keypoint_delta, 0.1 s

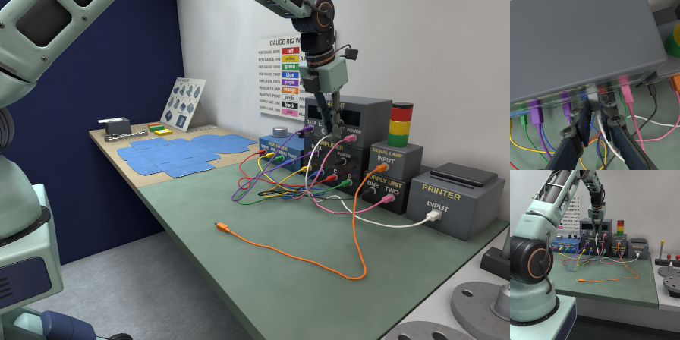R 199 172 769, 28 92 29, 59 8 -81, 15. Base. Camera 355, -1 35 94, 100 3 0

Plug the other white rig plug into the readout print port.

R501501501489501510507503486 B500500500
